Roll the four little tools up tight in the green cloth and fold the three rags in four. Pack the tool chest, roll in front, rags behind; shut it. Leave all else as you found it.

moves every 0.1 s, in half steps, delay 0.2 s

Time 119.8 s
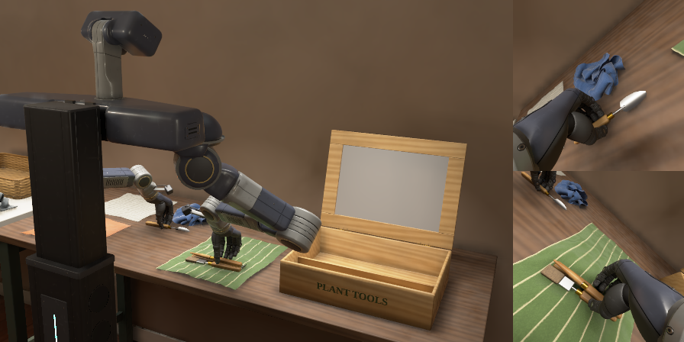C514 R471668641493600502530500595025t515526625i522567626m504565625r487563622l473563609e525614560 L413672721500600499457500410015t515468625i521437625m504438625r488439622l472437609e338614651

Rr500501500 Lt501485495i500504498m501502498r500501499
L499500499t501479493i499507497m501505498r500502499
Lt501482494i499509497
Lt500484495
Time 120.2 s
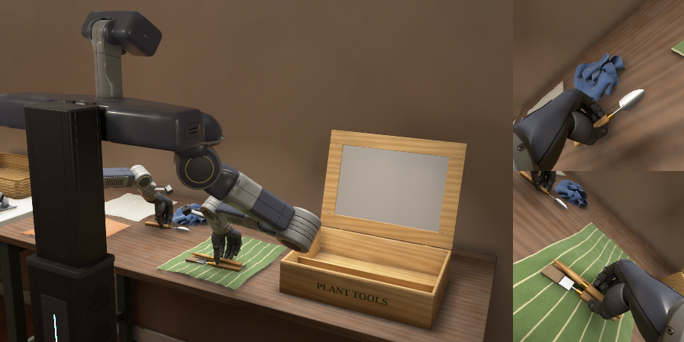C514 R471668641493600502530500595028t515525625i521568626m504568625r488568622l473570609e525614560 L413672721500600499457500410013t516467624i521438625m504440625r488442622l472442609e338613651

hold
hold
R500490497 L500482497
R500478497 L500464497
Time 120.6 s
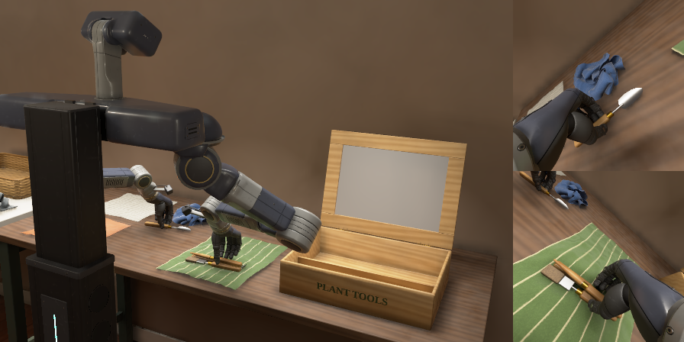C514 R471668641493600502530500595028t515525625i521568626m504568625r488568622l473570609e525614560 L413672721500600500457500410012t516466624i521438625m504440625r487442622l472442609e338614651

R499468499e509484514 L501444496e491476513
R500462497 L504434490e489470515
R503456497 L513436474500502500500e490476510
R507456496 L524444457500504500500
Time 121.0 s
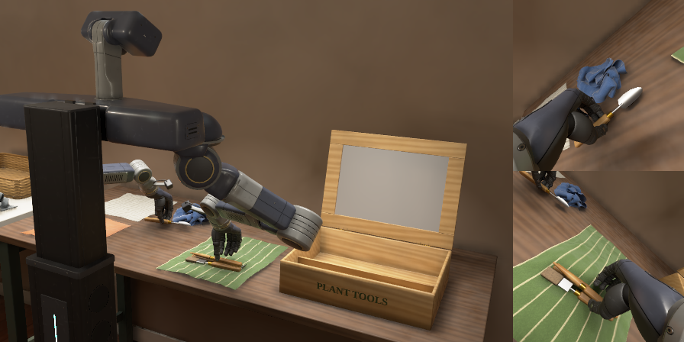C514 R471664640493600502530500595028t515525625i521568626m504568625r488568622l473570609e526612561 L413666721500600500457500410012t516466624i521438625m504440625r487442622l472442609e337611652

R511460494 L532454440500506500500
R518464490499500499500 L537462431500506500500
R526470486 L540468425500506500500
R532474483500500497500 L540468425500508500500e510496510
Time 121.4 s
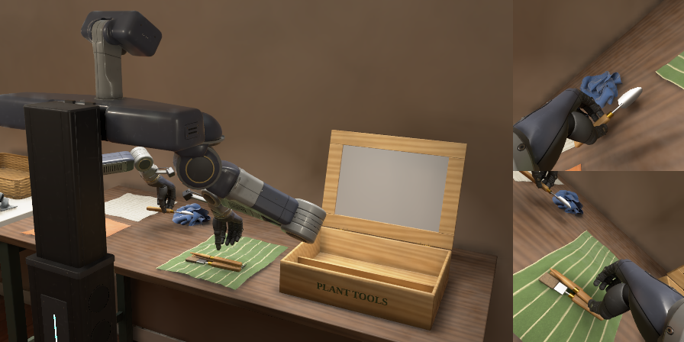C514 R473655640494600502530500595028t515525625i521568626m504568625r488568622l473570609e528608562 L417654713500600500454500411012t516466624i521438625m504440625r487442622l472442609e335608653

R536478482500502497500 L540470425500508500500e513492512
R539480482 L540472425500506500500t499484495m500505498r501503499e520496513
R542482482499500499500 L541480424499506501500e527502515
R540482480500500497500 L543488425499506501500e534506516
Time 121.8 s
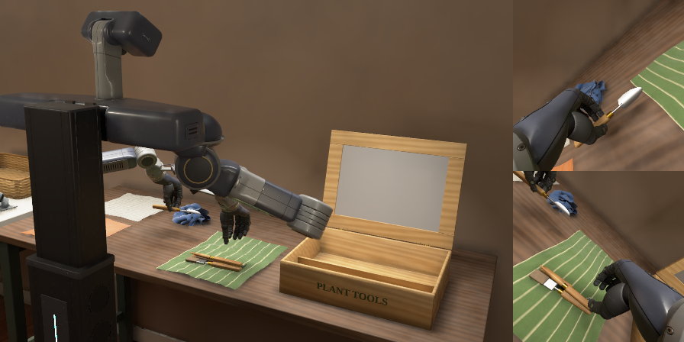C514 R478650637495600502530500595028t515525625i521568626m504568625r488568622l473570609e531603556 L425647699500600500450500413012t516466624i521438625m504440625r487442622l472442609e336608654

R540480480 L543496425e537510513
R540480480500502497500 L543504422500504500500e541514511
R540480480498502496500 L544508421e546516510
R539482482 L544508424499502499500e553516508
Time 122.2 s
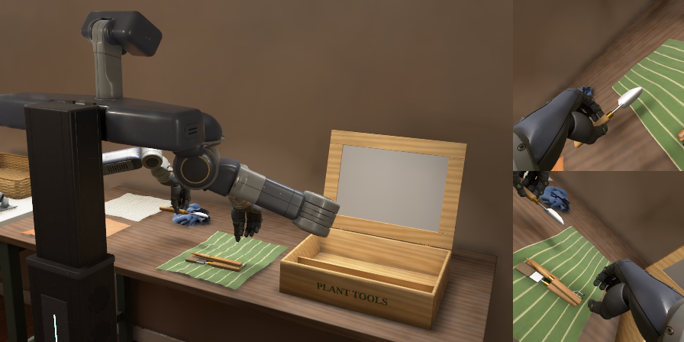C514 R488646633497600502531500595028t515525625i521568626m504568625r488568622l473570609e534598547 L435644681500600500447500415012t516466624i521438625m504440625r488442622l472442609e343609657

R540482483499500499500 L544508424499504499500e557516507
R539482482 L541510424e561516505
R535482483500500497500 L537508431500502500500e561512505
R531484485 L532506440500502500500
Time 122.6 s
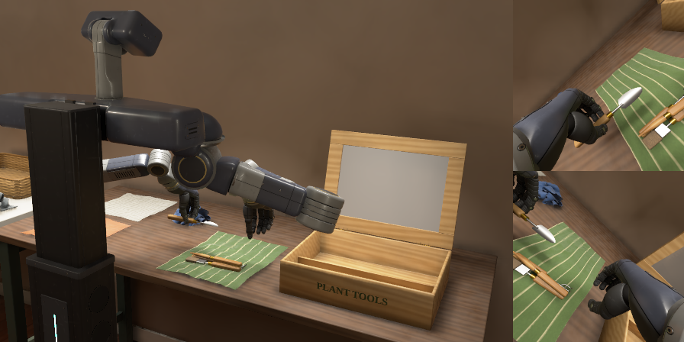C514 R498642629499600500532500595028t515525625i521568626m504568625r488568622l473570609e535592538 L445646664501600500445500417012t516466624i521438625m504440625r488442622l472442609e354612659

R522488488 L524504454
R515492492499502499500 L516502468500502500500t498484494
R506494497 L508502486
hold
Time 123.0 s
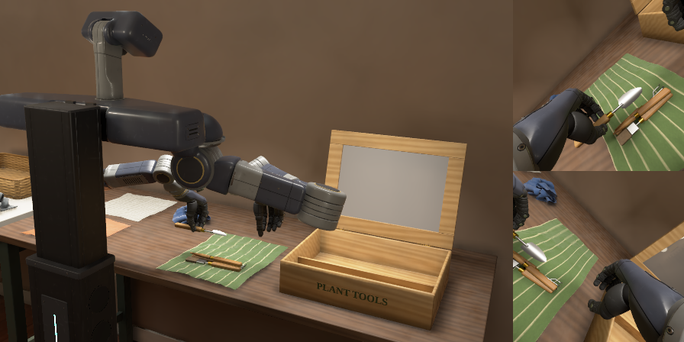C514 R505639626500600500531500595028t515525625i521568626m504568625r488568622l473570609e534588531 L452648651500600500444500417012t516466624i521438625m504440625r488442622l472442609e366615659

hold
L496498499
hold
hold
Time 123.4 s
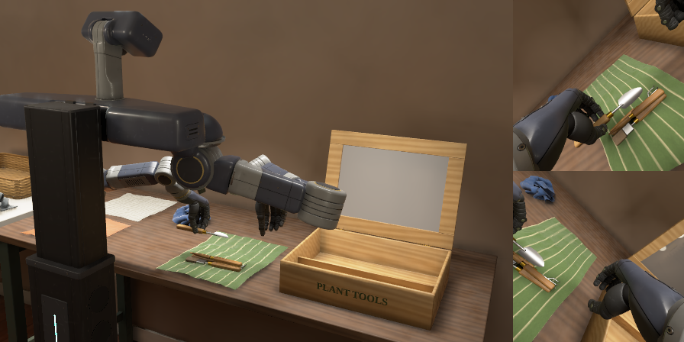C514 R506638626500600500532500595028t515525625i521568626m504568625r488568622l473570609e534587530 L453648649500600500443500418012t516466624i521438625m504440625r488442622l472442609e368615659

R497500497
hold
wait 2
L500506494506500497500
L505514489510500493500
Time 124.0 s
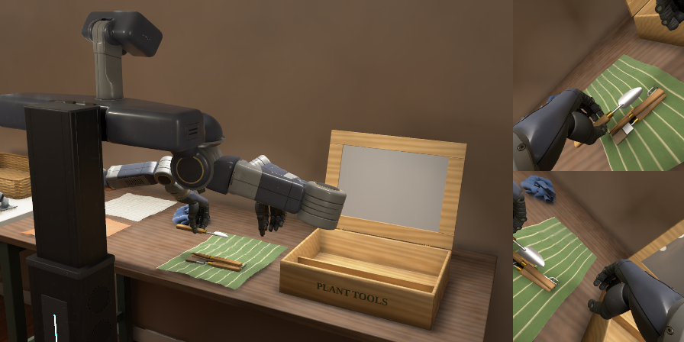C514 R506638625500600500532500595028t515525625i521568626m504568625r488568622l473570609e534588530 L453648649500600500443500418012t516466624i521438625m504440625r488442622l472442609e368615659

L511520483515500487500
L513526477518498484500
L516530474521498481500
L519532471522500479500e509516484
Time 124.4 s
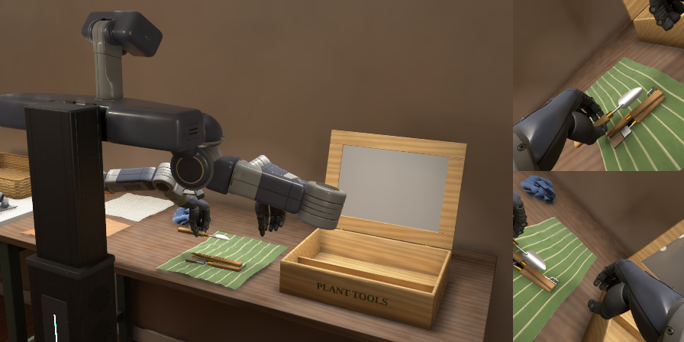C514 R506638625500600500532500595028t515525625i521568626m504568625r488568622l473570609e534588530 L455651647506600506443508418012t516466624i521438625m504440625r488442622l472442609e367618657

L519534471523500481500t498485495i500510497e514516485
L516536474522500482500e516520482
L512538481515500487500e511518485
L508536488507500493500e507512487
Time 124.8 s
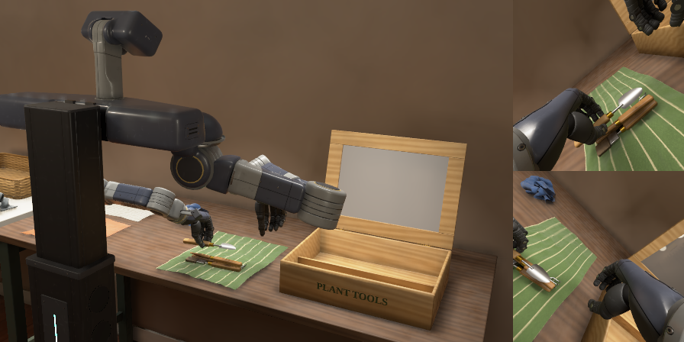C514 R506638625500600500532500595028t515525625i521568626m504568625r488568622l473570609e534587530 L459658642520596522447529421012t516466624i521438625m504440625r488442622l472442609e370622653

L503530494e503506491
L500522497
L499512499
hold
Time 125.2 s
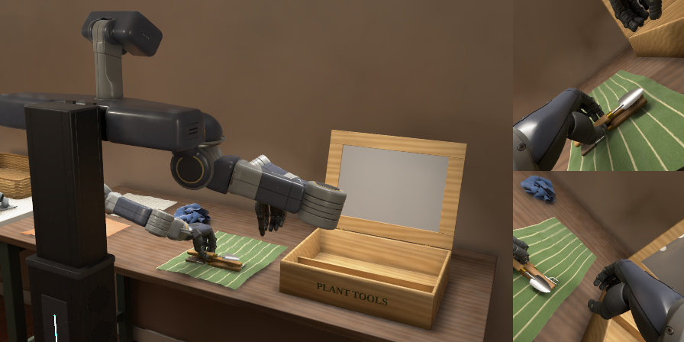C514 R506638625500600500532500595028t515525625i521568626m504568625r488568622l473570609e534587530 L462665640525592529449538423012t516466624i521439625m504440625r488442622l472442609e371625650

L497502500500500500500
hold
Lt498488496i500507498m500503499
Lt499496499i500502500m500501500r500501500
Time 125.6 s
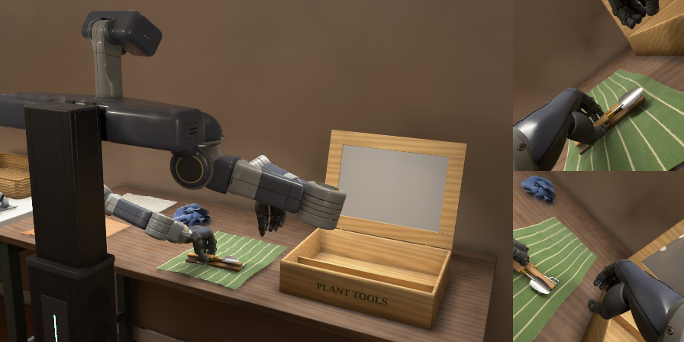C514 R505638625500600500532500595028t515525625i521568626m504568625r488568622l473570609e534587530 L462667639526592529449538423012t516466624i521439625m504440625r488442622l472442609e371625650

Lt500501500i500499500m500499500r500499500l500499500
Lt500502500i500498500m500498500r500498500l500497500
Lt500503500i500497500m500496500r500496500l500496500
Lt500504500i500496500m500495500r500495500l500495500
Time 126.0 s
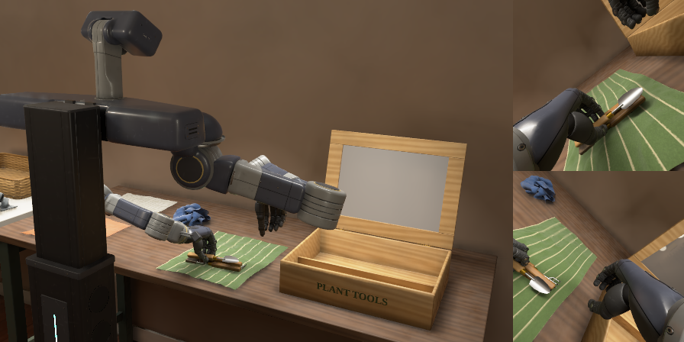C514 R506638625500600500532500595028t515525625i521568626m504568625r488568622l473570609e534587530 L462667639526592529449539423014t516468625i521438626m504440625r488442622l472442609e371625650

Lt500504500r500492500l500492500
Ll500493500
L499498499m500499500
Lm500499500r500499500
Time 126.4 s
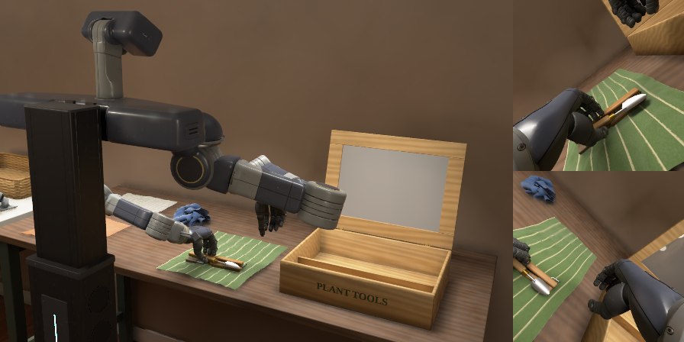C514 R506638625500600500532500595028t515525625i521568626m504568625r488568622l473570609e534587530 L462667639526592529449538423023t516472625i521434626m504435625r488436622l472435609e371625650

hold
Lt499500500
hold
Ll501500500
hold
L499496499
L496484496
L494470495
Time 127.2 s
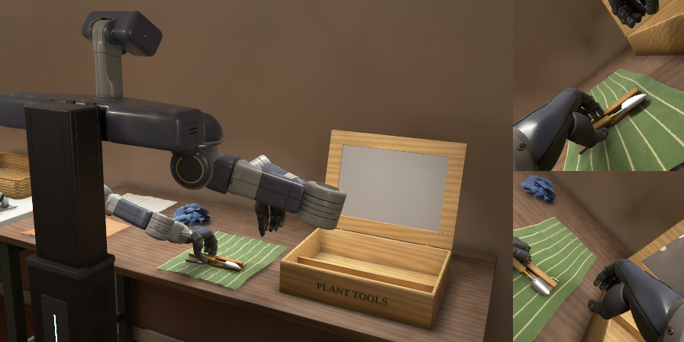C514 R506638625500600500532500595028t515525625i521568626m504568625r488568622l473570609e534587530 L462667639526592529449538423025t515473625i521433626m504433625r488432622l473431609e371625650

L490454493
L486444492
L470448497496498504500e491488513
L452456504489498509500e476482516
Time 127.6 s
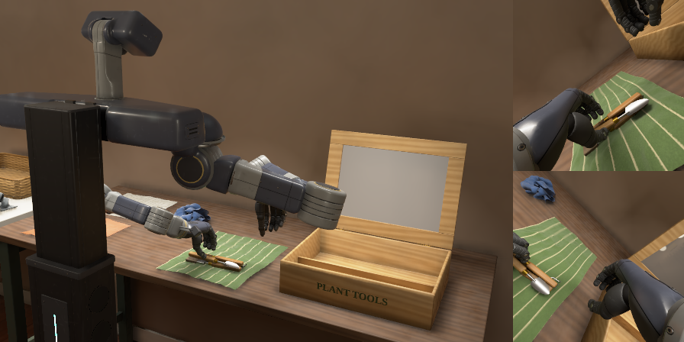C514 R506638625500600500532500595028t515525625i521568626m504568625r488568622l473570609e534587530 L461661638526592529449538423025t515473625i521433626m504433625r488432622l473431609e371625651

L438462510486498512500
L430468514485498513500
L428472515483496515500
L430472514483496515500
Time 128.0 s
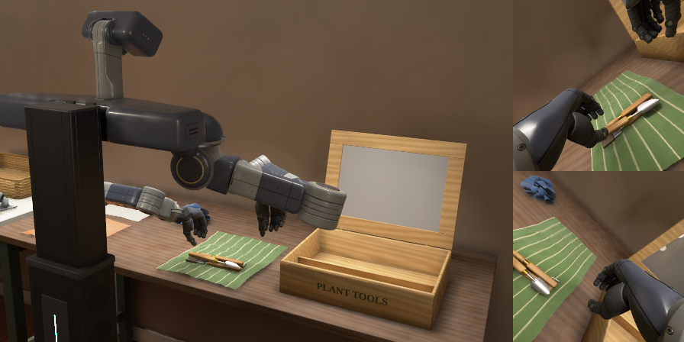C514 R506638625500600500532500595028t515525625i521568626m504568625r488568622l473570609e534588530 L452651639520595523448530420025t515473625i521433626m504433625r488432622l473431609e366622654

L437474512486498512500e449476504
L445478512489498512500
L458484510492498509500
L470490505493498507500
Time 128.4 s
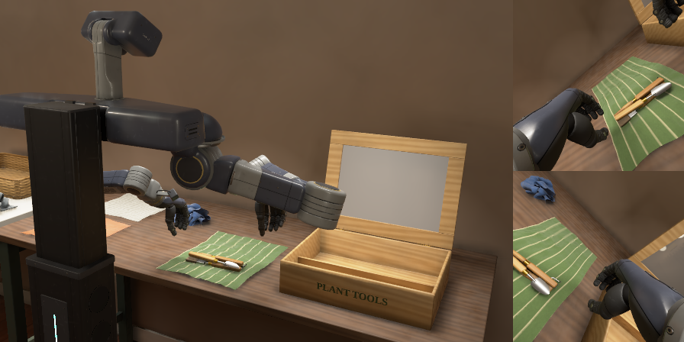C514 R505638625500600500532500595028t515525625i521568626m504568625r488568622l473570609e534588530 L437645642510599512447516416025t515473625i521433626m504433625r488432622l473431609e353617655

L484494502
hold
hold
hold
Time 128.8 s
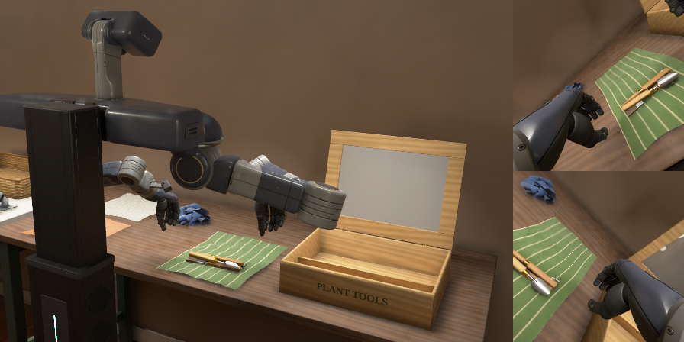C514 R505638625500600500532500595028t515525625i521568626m504568625r488568622l473570609e534588530 L430643644505600507448509415025t515473625i521433626m504433625r488432622l473431609e348615655

hold
B499499500
B493493500
B482483500
B472473500
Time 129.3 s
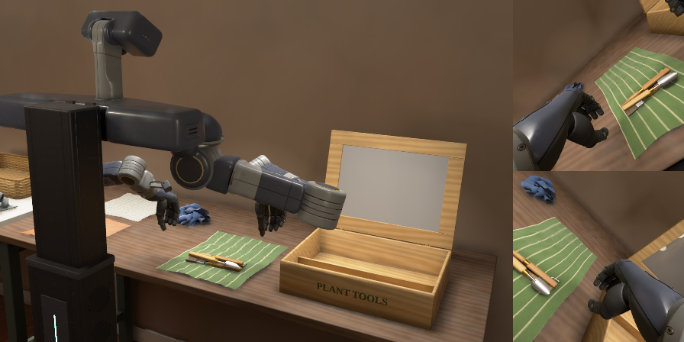C514 R506638625500600500532500595028t515525625i521568626m504568625r488568622l473570609e534588530 L430643643505600507448509415025t515473625i521433626m504433625r488432622l473431609e348615654

B469469500
L504496487 B473473499
B483483499
R495502514
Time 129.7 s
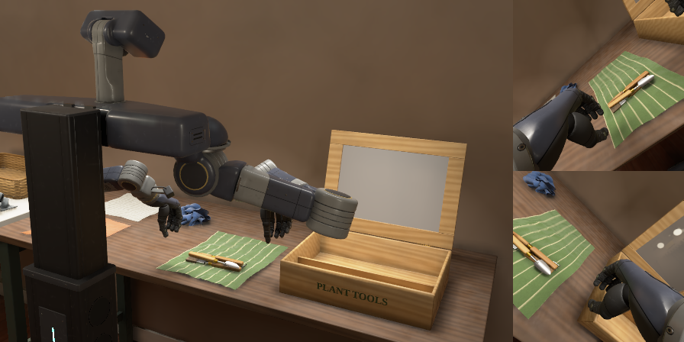C514 R510638608500600500532500595028t515525625i521568626m504568625r488568622l473570609e538587516 L435642627505600508448509415025t515473625i521433626m504433625r488432622l473431609e353616641

hold
hold
hold
hold
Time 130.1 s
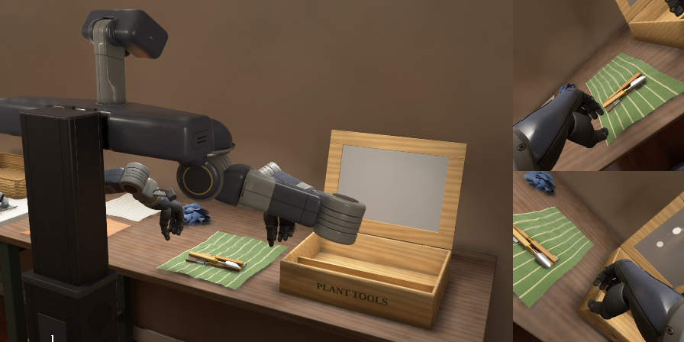C514 R512638606500600500532500595028t515525625i521568626m504568625r488568622l473570609e541588512 L437643624505600508448509415025t515473625i521433626m504433625r488432622l473431609e354615635

hold
hold
hold
hold
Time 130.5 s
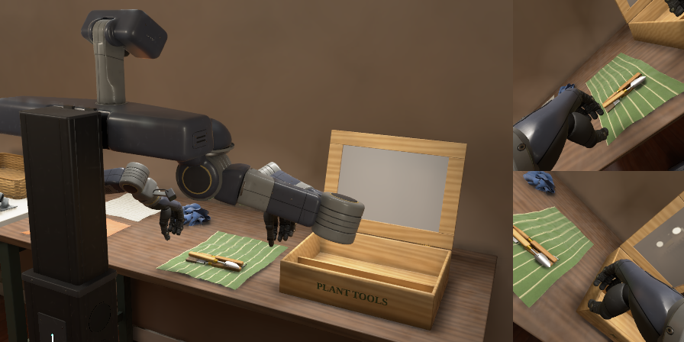C514 R512638605500600500533500595028t515525625i521568626m504568625r488568622l473570609e540588511 L437643624505600508448509415025t515473625i521433626m504433625r488432622l473431609e354615636

hold
Lt500501500i499499500
Lt500508501i499490502m500508495r500504498
Lt500522502i497476502m501521478r501518486l502511496
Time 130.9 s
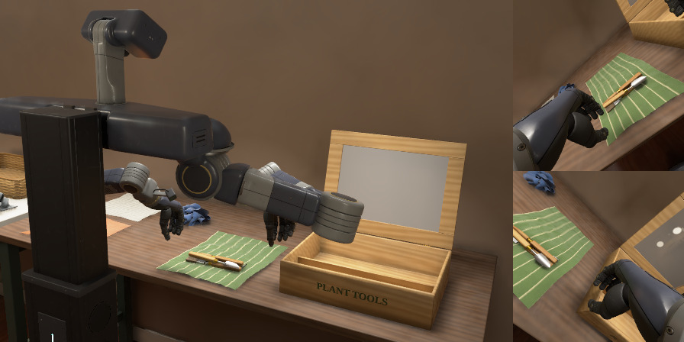C514 R512638606500600500532500595028t515525625i521568626m504568625r488568622l473570609e540588511 L437643624505600507448509415025t515473625i521433626m504433625r488432622l473431609e354615635

Lt500531500i495468499m502523462r502527467l505525482
Lt501529497i495473496m502513459r502521456l506528464
Lt501519496m501503473r501510463l505518459
Li499494498r501501481
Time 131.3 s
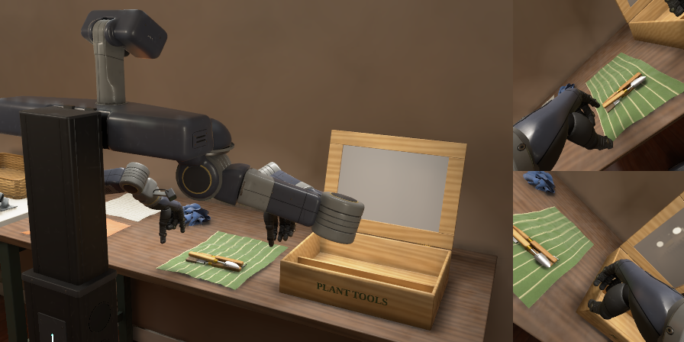C514 R512638606500600500532500595028t515525625i521568626m504568625r488568622l473570609e540588511 L437643624505600507448509415046t515493627i518410628m505454603r489451606l475444604e354615635

Lt500504499m500500496r500500494
Lr500500498l500500497
Lr500500498l500500498
Rt500498500i500503501m500498499 Lr500500498
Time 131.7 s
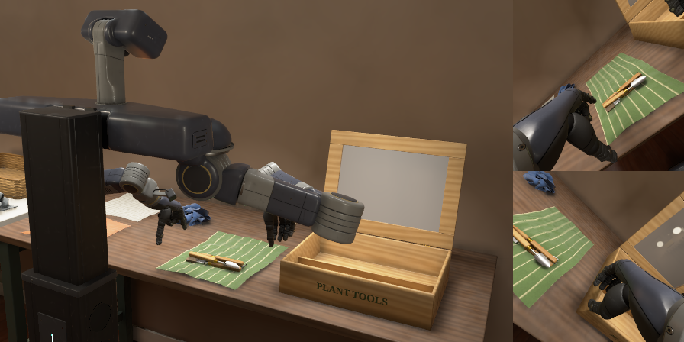C514 R512638606500600500532500595028t515525625i521568626m504568625r488568622l473570609e540588511 L437643624505600507448509415071t515512623i515394624m506457575r490461570l479462563e354615635

Rt499489501i498514502m501488491r500492496l500497499 Lr500500498
Rt499476501i496527501m501477472r501478482l503483493 Ll500499499
Rt500468499i495531498m502479459r502471460l506471477
Rt501474498i496523496m501491465r502482454l506474460 Lr500499499l500499499
Rt501485497m501498481r501495466l502487463
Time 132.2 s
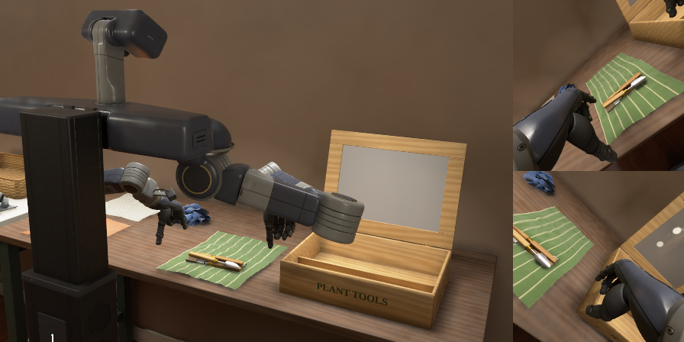C514 R512638606500600500532500595045t514509626i518589628m505549606r488552610l475559605e540588511 L437643624505600507448509415072t515512623i515394624m506457575r490461567l479462561e354615635

Rm501498493r501500487l500498475 Lr500499499l500500499
Rm500499495l500500490
Rt500499500m500500496r500500498l501500496
Rr500501497
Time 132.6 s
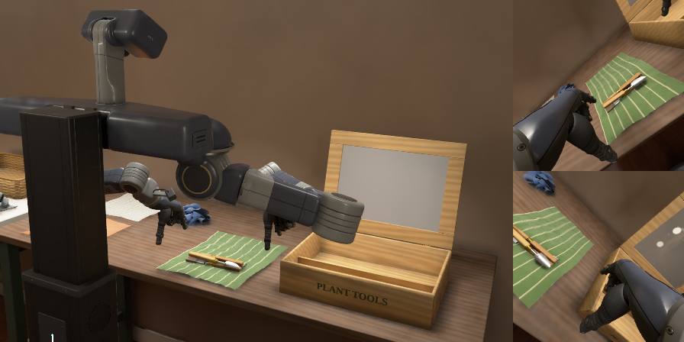C514 R512638606500600500532500595071t515489623i515605624m506543579r490540569l478539564e540588511 L437643624505600507448509415072t515512623i515394624m506457575r490460567l479461560e354615635

hold
Rt500504501i500496501l500500499 Lt500491501i500504501
R494502497501494499500t500511501i500488501 L499502499501506501500t500483502i500511502
R489508498501486496500t500514501i500488501 L497506500504514501500t500484501i500512501
R481512496503480494500t500513500i500491499 L493510502506522503500t500487500i500513500
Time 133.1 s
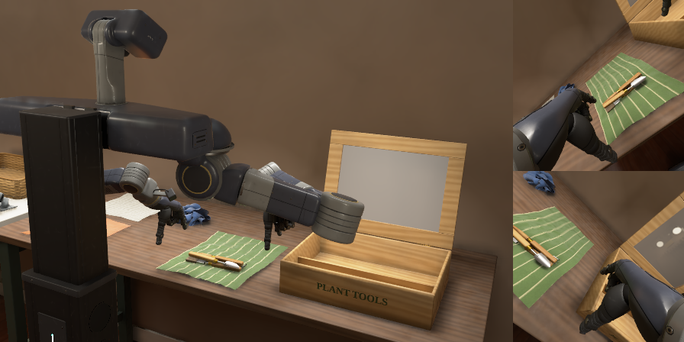C514 R512638606500600500532500595071t515488623i515604624m506543575r490540567l479539560e540588511 L437643624505600507448509415071t515512623i515395624m506457575r490460566l479461560e354615635

R476516497503474494500t499512500i499491499 L492514503506526503500t500488500i500511500
R474518495504470493500t499513500i499488500 L492516503507530504500t500487500i500512500
R474520495504468493500t500513500i500487500 L493516502507532504500t500487500i500513500
R473520497504468493500t500511500i500488500 L493516502507534504500t500490500i500512500
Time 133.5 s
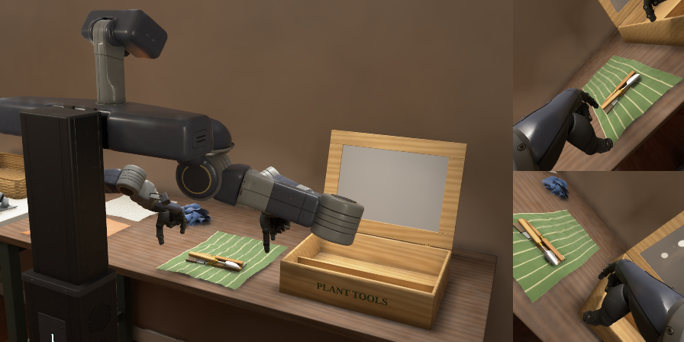C514 R509640606503600501521498598048t516504624i515590625m506543575r490540566l479539559e540588510 L436645625504599510438510423044t515493624i515410625m506457575r490460566l479461560e348611636

R473520497503468491500t500509500i500488500 L490518502507534504500t500491500i500512500e462446505
R473520494503468491500t500508500i500495500 L490518502507534504500t500500499i500503500m500500499
R474520495504468493500t500502500i500495500e506480505 L492516503507532504500t501493498i501509498m500500497r500500498l500499498
R474520495504468493500t500503500 L492516503507532504500t500501500i500502500m500499500r499500500l501500500
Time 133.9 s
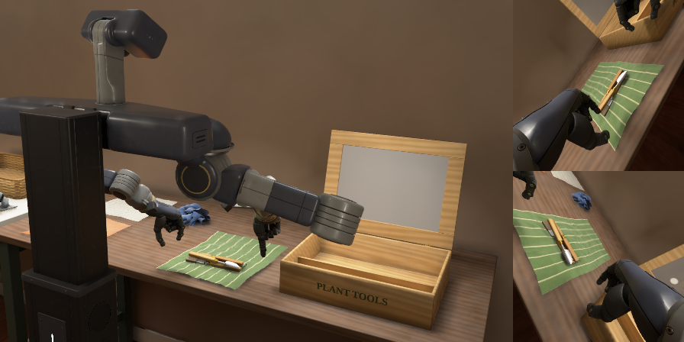C514 R503645605509599505494495600024t515519624i515573625m506543574r490540566l479539559e540587509 L435649626504599515418512443020t515477625i515427626m506457575r490460566l479461560e340600637

R474520495504466493500t500501500i500497500 L492516503507534504500t500494499i500507499m500500499r500500499l500500499
R474520495504466493500t501508498i501492498m500500498r500500498l500500499 L492516500507534504500t499501501i499499501m500500502r500500501l500500501
R474522495504468493500t500502500i500497500m500501500r500500499l500501500 L493516502507534504500t500497500i500503500m500500501
R472522495503468491500t501507499i501493499m500500499r500500498l500500499 L492518503507534504500t501492499i501508498m500500498r500500498l500500498
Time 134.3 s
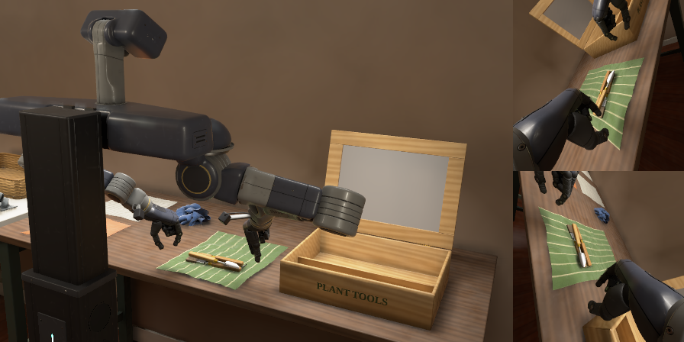C514 R498650605513599511469494595018t515524625i515569625m506543574r490540566l479539559e541583510 L433653627505598520406511466015t515475624i516433625m506456573r490460565l479461559e335590638

R474520495503468491500t500499500i500501500m500500501r500500501l500500501 L492518503507532504500t500501500i500499500m500500501r500500501l501500500
R474520495504468493500t499498500i499504500 L492516503507532504500m500500501r500500501
R474520495504468493500t499496501i499505501 L492516503507534504500t499505501
R474520495504466493500 L493516502507534504500l500500501
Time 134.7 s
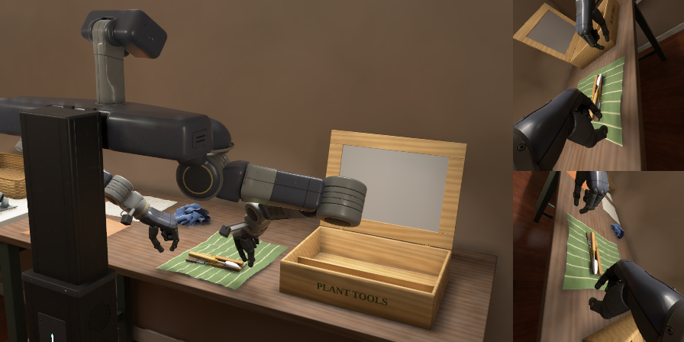C514 R493655604516597516447494584009t516529624i516562624m506543573r491540565l479539559e543580516 L432657628507597524401509492007t516469623i516438624m506457573r490460565l479461558e334580640

R474520495504466493500 L493516502510534504500
R474522495503468491500 L492518503509534505500
R474522495503468491500 L492516503507532504500
R477518495504470493500 L493514502506528503500
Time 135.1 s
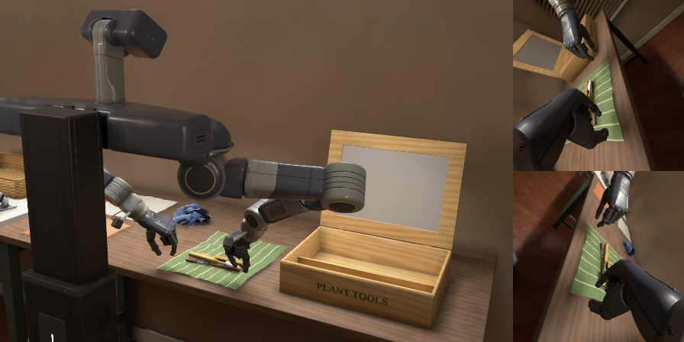C514 R488659604516596523429495570015t515525624i515567625m506543574r491540566l479539560e545575524 L430660629510596527401506514015t515474624i515433625m506457574r490460566l479461560e337571643

R480514495503476494500 L493514502506526503500
R484510496501482496500 L494510500506520503500
R490508496501486499500 L496506502503512503500
R494504497501492499500 L499502499501506501500
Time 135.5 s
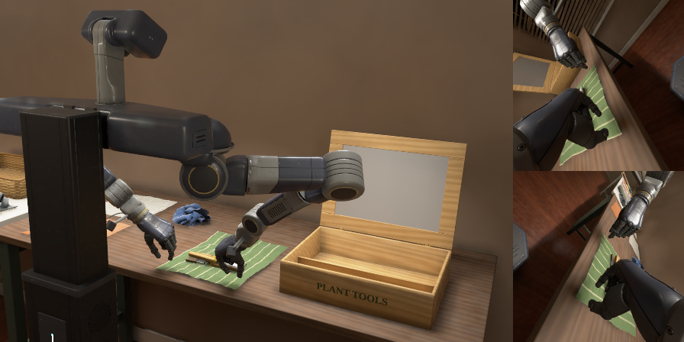C514 R483663604516594529415499552016t515525625i515568625m506543574r491540566l479539560e545571534 L429664630514594530407502537015t515474624i515433625m506457574r490460566l479461560e342565645

hold
L499500499500500500500
hold
L499498499
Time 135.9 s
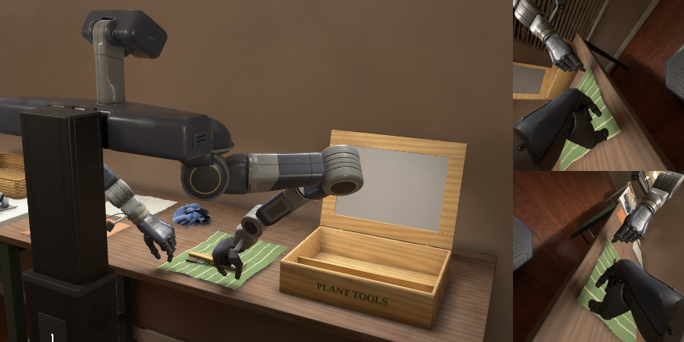C514 R481665604516594531411500545016t515525625i515568625m506543574r491540566l479539560e545570538 L429665630516594531411500545015t515474624i515433625m506457574r490460566l479461560e344564646

R499500499
R499504499 L501504499
R499508499 L501508499
R499512499 L501512499
R497516500 L500516497
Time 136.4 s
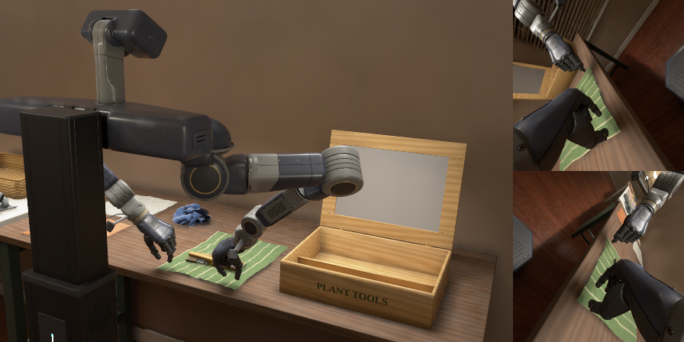C514 R481665604515594531411500545016t515525625i515568625m506543574r491540566l479539560e545570538 L429665630515594531411500545015t515474624i515433625m506457574r490460566l479461560e344564646

R497518500 L500520497
R497520500 L501520499
R497518500 L501518499
R497516500 L501516499
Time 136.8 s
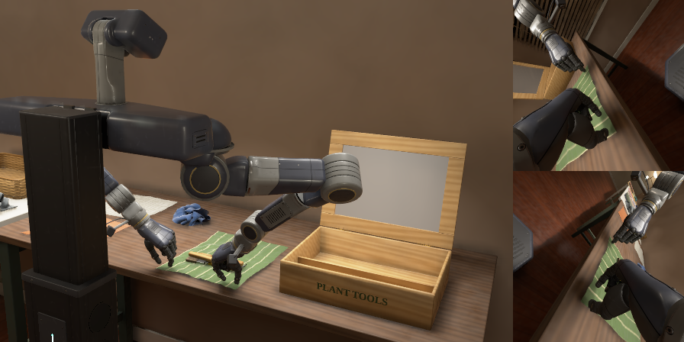C514 R481669604515594530411500545016t515525625i515568625m506543574r491540566l479539560e545574538 L429669630515594531411500545015t515474624i515433625m506457574r490460566l479461560e344568647

R500512500 L500512500
R499508499 L500508497
hold
Ri500501500 L499502499
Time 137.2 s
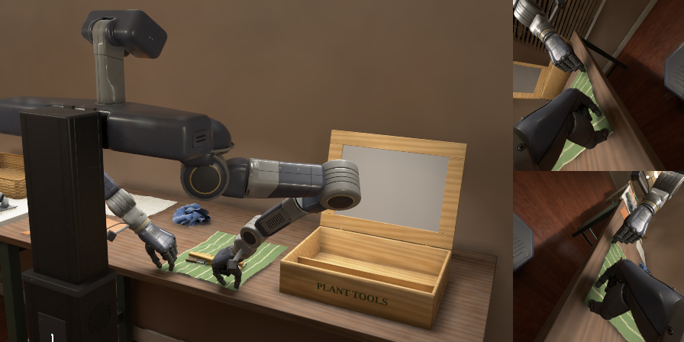C514 R481672604515594530411500545016t515525625i515568625m506543574r491540566l479539560e545578538 L430672630515594531411500545015t515474624i515433625m506457574r490460566l479461560e344572647

Rt501501500
hold
Rt501506500i500497500 Lt501495500i500503500
R497502500i500496500 L501502499
R496502502t501507500i500495500 L503502497t501494500i500504500
R496502502t501506500i501495500 L504502496t500495500i500504500
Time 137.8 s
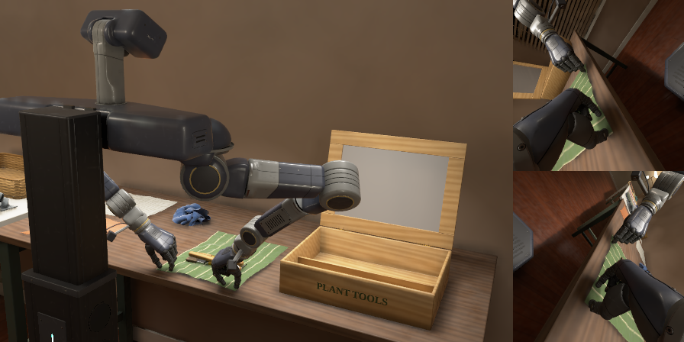C514 R480672604516594531411500545015t514526625i515567625m506543574r491540566l479539560e545579538 L430672630516594531411500545014t514474624i515433625m506457574r490460566l479461560e344572647

R496502502t501506500i501495500 L506502497t501495500i501504500
R494502500t501507499i501494500 L506502497t501495500i501505500
R494502500t501507500i501494500 L504502496t501494500i500504500
R494502500i500494500 L504502496i500504500
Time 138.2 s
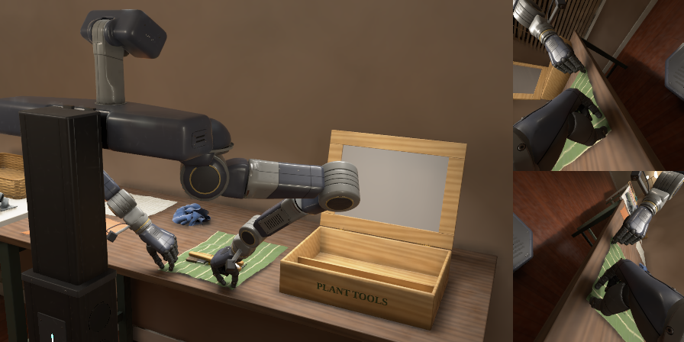C514 R479672605515594531411500545006t514532625i515562626m506543574r491540566l479539560e544579538 L431672630516594531411500545007t514469625i515438625m506457574r490460566l479461560e345573647

R494504500t500505500i501494500 L504502496t501494499i500504500
R496504499t500506500i501494500 L504502496t501494499i501504500
R496504499t500507499i501494499 Lt501494500i501504501
Rt500507499i501493498 L501502496i500504500
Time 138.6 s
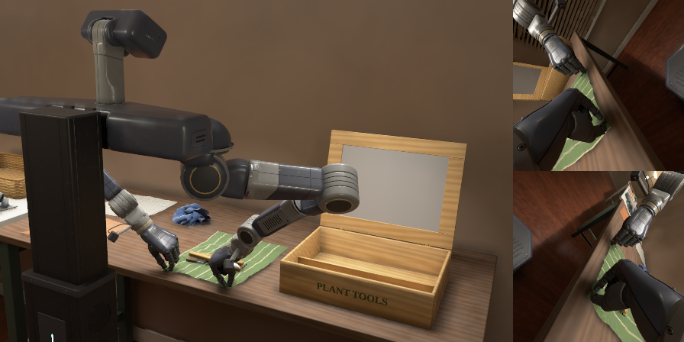C514 R478672606515594531411500545000t515539625i516556626m506543574r491540566l479539560e544581539 L432672629516594531411500545000t514464625i516443625m506457574r490460566l479461560e346573648

Ri501496499 L500504497t500495500i500505499
Rt502511496i502490497m500500499r500500499l500500499 Lt500492499i501506498
Rt502518493i503483494m500500497r500500497l500500497
Rt503522491i504479491l501500497 Lt501493497r500500499
